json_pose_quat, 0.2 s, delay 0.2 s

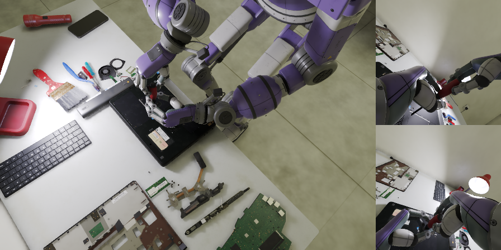R 407 -25 155, 4 3 -100, 96 -27 3, 12, tips 15 34 123, 23 63 125, 6 59 124, -11 43 56. L 415 -26 106, 21 -98 -2, -98 -21 -5, 10, tips 16 -30 125, 21 -55 125, 4 -54 125, -10 -35 99. Base. Camera 655 340 788, -35 -30 -89, -76 65 8
{"right": {"position": [0.407, -0.025, 0.155], "rotation": [0.000, -0.795, -0.606, -0.024], "gripper": 0.012, "thumb": [0.015, 0.034, 0.123], "index": [0.023, 0.063, 0.125], "middle": [0.006, 0.059, 0.124], "ring": [-0.011, 0.043, 0.056]}, "left": {"position": [0.415, -0.026, 0.106], "rotation": [0.427, 0.544, -0.461, 0.556], "gripper": 0.010, "thumb": [0.016, -0.030, 0.125], "index": [0.021, -0.055, 0.125], "middle": [0.004, -0.054, 0.125], "ring": [-0.010, -0.035, 0.099]}, "base": [0.000, 0.000, 0.000]}

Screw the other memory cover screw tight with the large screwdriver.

{"right": {"position": [0.407, -0.025, 0.152], "rotation": [-0.001, -0.792, -0.610, -0.020], "gripper": 0.014, "thumb": [0.015, 0.033, 0.123], "index": [0.023, 0.064, 0.125], "middle": [0.006, 0.061, 0.124], "ring": [-0.010, 0.043, 0.056]}, "left": {"gripper": 0.009, "index": [0.021, -0.054, 0.125], "middle": [0.004, -0.054, 0.124]}}
